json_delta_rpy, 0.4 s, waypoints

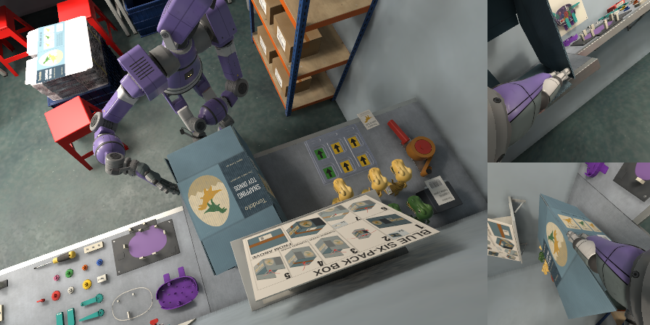R 432 -351 1114, 43 89 19, 68 -17 -72, 29, tips 56 104 75, 27 143 97, 5 153 102, -18 143 99. L 341 -235 770, 12 -19 -98, -81 55 -20, 30, tips 56 -104 74, 27 -144 97, 4 -154 102, -18 -144 98. Base. Camera 914 -305 2097, -30 17 -94, 66 75 -8

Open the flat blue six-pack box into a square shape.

{"right": {"position": {"x": -0.4, "y": 0.4, "z": -1.0}, "rotation": {"roll": 0.7, "pitch": 0.0, "yaw": 0.9}, "thumb": {"thumb_x": -0.4, "thumb_y": -0.4, "thumb_z": 0.7}, "middle": {"middle_x": -0.2, "middle_y": -1.0, "middle_z": 1.1}, "ring": {"ring_x": -2.1, "ring_y": 0.4, "ring_z": 0.4}}, "left": {"position": {"x": -10.1, "y": -0.8, "z": -15.3}, "rotation": {"roll": 2.7, "pitch": 4.1, "yaw": -2.0}, "grip": 0.16, "thumb": {"thumb_x": 1.7, "thumb_y": 0.7, "thumb_z": 1.0}, "index": {"index_x": -0.6, "index_y": 0.8, "index_z": 0.8}, "middle": {"middle_x": 6.0, "middle_y": 20.9, "middle_z": 17.9}, "ring": {"ring_x": 5.0, "ring_y": 9.3, "ring_z": 9.0}}}
